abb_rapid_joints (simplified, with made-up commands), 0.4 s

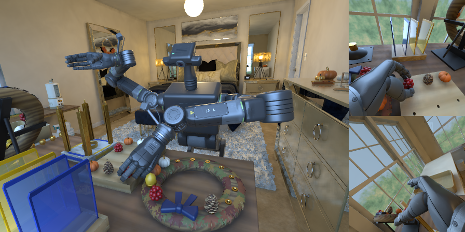R joints 41 114 32 135 60 -92 151, 431 -383 397, 98 2 -18, 5 -99 15, 96, tips 15 -12 123, 21 106 124, 4 106 125, -13 107 122, -28 104 102. L joints 122 25 -100 103 56 -49 116, 609 -72 53, 6 -64 -77, -99 -10 0, 30, tips 15 -21 125, 24 -65 126, 6 -68 125, -10 -41 66, -21 -39 59. Torso joints 91. Base. Camera 992 247 357, -89 -36 -27, -36 93 -4
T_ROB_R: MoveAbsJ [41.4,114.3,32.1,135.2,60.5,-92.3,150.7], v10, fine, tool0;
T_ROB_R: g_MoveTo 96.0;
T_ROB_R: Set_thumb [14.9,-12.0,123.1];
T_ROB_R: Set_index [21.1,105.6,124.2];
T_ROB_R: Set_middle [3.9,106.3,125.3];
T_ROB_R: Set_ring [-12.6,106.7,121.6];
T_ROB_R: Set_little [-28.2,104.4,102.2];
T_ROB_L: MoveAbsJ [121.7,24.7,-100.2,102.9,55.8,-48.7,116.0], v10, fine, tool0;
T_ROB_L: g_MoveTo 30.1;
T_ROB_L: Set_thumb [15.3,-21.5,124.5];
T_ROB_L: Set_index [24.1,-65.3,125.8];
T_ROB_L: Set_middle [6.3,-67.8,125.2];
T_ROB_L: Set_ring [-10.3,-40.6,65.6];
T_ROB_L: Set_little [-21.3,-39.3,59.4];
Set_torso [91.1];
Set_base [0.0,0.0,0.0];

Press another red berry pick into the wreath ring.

T_ROB_L: MoveAbsJ [122.1,24.8,-100.0,102.8,56.5,-48.8,115.6], v10, fine, tool0;
T_ROB_L: g_MoveTo 12.2;
T_ROB_L: Set_thumb [16.5,-37.4,121.5];
T_ROB_L: Set_index [22.7,-58.4,123.4];
T_ROB_L: Set_middle [6.4,-58.9,122.6];
T_ROB_L: Set_ring [-10.3,-40.6,62.6];
T_ROB_L: Set_little [-20.3,-39.3,56.3];
